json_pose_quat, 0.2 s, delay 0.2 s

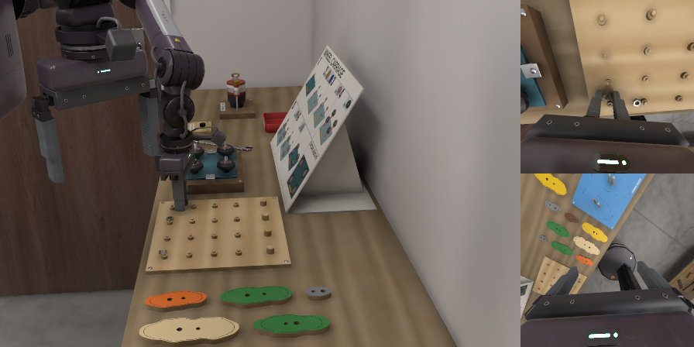R 373 -261 312, 0 0 -100, -74 -68 0, 110. L 360 232 13, 0 0 -100, -7 -100 0, 19. Base. Camera 589 -913 571, -5 92 -39, 100 4 -2
{"right": {"position": [0.373, -0.261, 0.312], "rotation": [0.002, 0.916, -0.402, 0.000], "gripper": 0.110}, "left": {"position": [0.360, 0.232, 0.013], "rotation": [0.001, 0.999, -0.038, 0.000], "gripper": 0.019}, "base": [0.000, 0.000, 0.000]}

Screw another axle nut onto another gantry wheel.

{"left": {"rotation": [0.001, 0.999, -0.038, 0.001], "gripper": 0.007}}
